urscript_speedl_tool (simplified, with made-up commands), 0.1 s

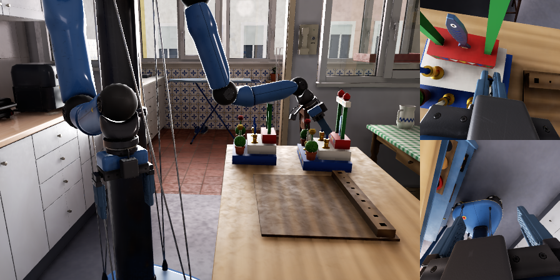R -182 330 654, 0 100 0, -83 0 -56, 94. L 487 340 1341, 58 81 -9, -15 0 -99, 9. Base. Camera 495, 0 27 96, 100 0 0

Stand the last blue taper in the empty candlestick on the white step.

right: speedl(in_tool([0.000, 0.000, 0.000, 0.00, 0.00, 0.00]), a=5)
right: rq_move(0)
left: speedl(in_tool([0.000, 0.000, 0.000, 0.03, -0.04, 0.02]), a=5)
left: rq_move(193)
set_base([0.000, 0.000, 0.00])
